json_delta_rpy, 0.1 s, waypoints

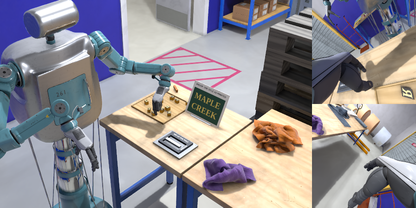R 449 -164 279, 0 0 -100, 100 0 0, 96, tips 15 -12 123, 21 106 124, 4 106 125. L 215 461 93, 0 1 -100, -37 93 1, 20, tips 15 -22 124, 15 -71 126, 7 -44 74. Base. Camera 1453 -781 1274, -60 59 -54, 71 71 -1

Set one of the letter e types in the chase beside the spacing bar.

{"right": {"position": {"x": 0.1, "y": 0.0, "z": -0.3}, "rotation": {"roll": -0.1, "pitch": 0.0, "yaw": 0.0}}, "left": {"position": {"x": -71.7, "y": 27.0, "z": -0.3}, "rotation": {"roll": -0.4, "pitch": 0.2, "yaw": 7.8}, "thumb": {"thumb_x": 0.1, "thumb_y": -0.2, "thumb_z": 0.0}, "index": {"index_x": -0.1, "index_y": 0.4, "index_z": 0.0}, "middle": {"middle_x": -0.1, "middle_y": 0.0, "middle_z": -0.8}}, "base": {"forward": -0.3, "left": 0.0, "turn_left": 0.0}}
